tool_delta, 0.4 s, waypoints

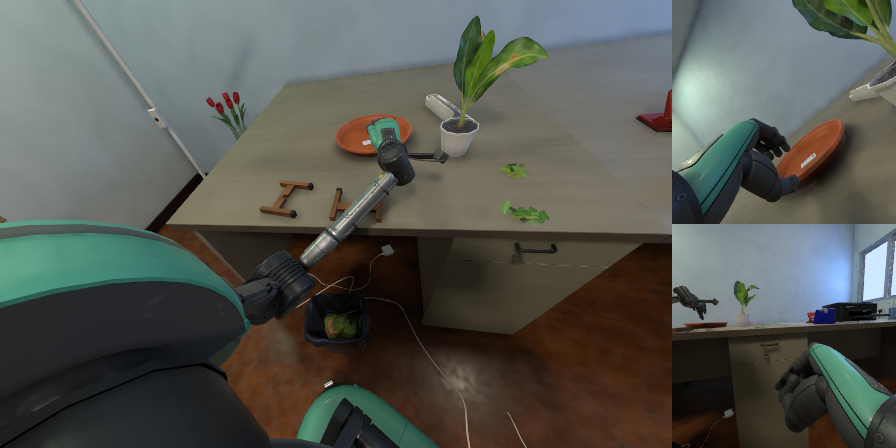R 333 501 -35, -32 57 76, 59 -51 63, 0, tips 21 44 81, 18 47 124, 7 44 75, -10 40 66, -22 39 60. L 87 346 614, -9 69 72, -3 72 -69, 36, tips 15 -21 124, 22 -72 126, 4 -72 125, -12 -73 122, -28 -75 109. Base. Head 38 36. Camera 1179, -12 74 67, 99 16 0

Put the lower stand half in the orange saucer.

Rt501500500i500499500m500500500r500500501l500500500 L500500500500500500518t500512502i501485502m501490502r500511495l501505499 B500500500 E502499
